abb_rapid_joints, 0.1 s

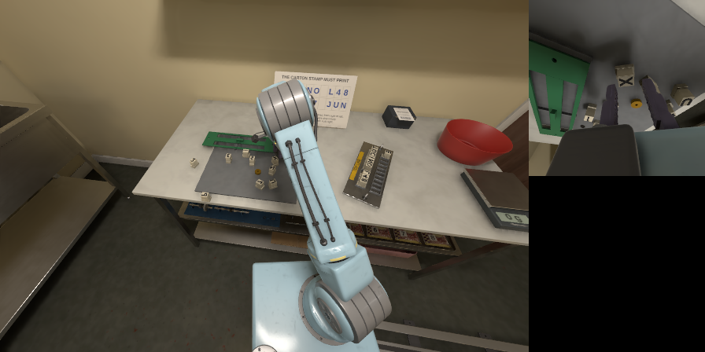R joints -28 45 -27 88 7 61 40, 624 109 879, 0 0 -100, -89 -45 0, 33. Torso joints 468. Base. Camera 16 182 1450, 63 -2 -78, -4 -100 0
MoveAbsJ [-27.6,45.4,-27.1,87.9,7.4,61.2,39.8], vmax, fine, tool0;
g_MoveTo 32.7;
Set_torso [468.5];
Set_base [0.0,0.0,0.0];

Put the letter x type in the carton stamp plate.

MoveAbsJ [-28.2,46.4,-27.2,87.9,9.2,60.2,42.3], vmax, fine, tool0;
Set_base [-0.1,-0.1,0.0];
